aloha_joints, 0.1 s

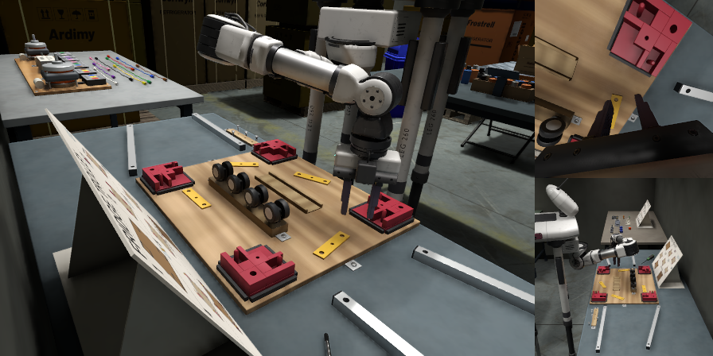R joints 30 107 -89 128 -76 81 71, 547 217 61, 0 0 -100, -44 90 0, 38. Torso joints 560. Base. Camera 1132 445 420, -71 -55 -45, -63 78 5
[0.522, 1.863, -1.548, 2.231, -1.326, 1.411, 1.241, 0.35, 0.560, 0.000, 0.000, 0.000]

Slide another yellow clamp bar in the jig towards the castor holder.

[0.545, 1.874, -1.603, 2.139, -1.330, 1.384, 1.447, 0.35, 0.559, 0.000, 0.000, -0.001]
